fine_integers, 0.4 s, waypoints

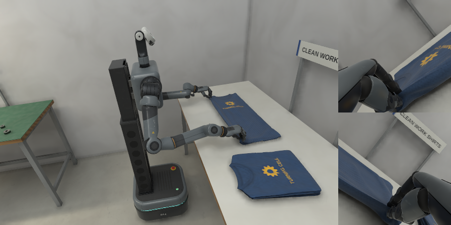R 567 -296 846, 54 3 -84, 84 2 54, 0, tips 16 37 125, 24 52 125, 6 53 125, -13 48 121. L 552 304 845, 54 2 -84, -84 -1 -54, 0, tips 16 -36 124, 24 -52 125, 6 -53 126, -13 -48 121. Base. Camera 94 -1243 1655, 5 86 -51, 99 -12 -11
56665,-29599,84593,18791,19356,5715,0,1611,3680,12489,2386,5160,12526,560,5323,12544,-1264,4795,12122,55208,30398,84492,-19149,18786,-5387,28,1599,-3580,12444,2392,-5228,12540,560,-5289,12567,-1261,-4759,12091,0,0,0

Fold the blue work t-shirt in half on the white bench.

54974,-29584,83206,18744,19302,5783,57,1915,6126,11597,2285,3850,12026,560,4636,12222,-1275,4871,12120,53483,30385,83172,-19100,18733,-5457,0,1905,-5814,11630,2294,-3997,12033,560,-4514,12186,-1311,-4809,12081,10,0,3
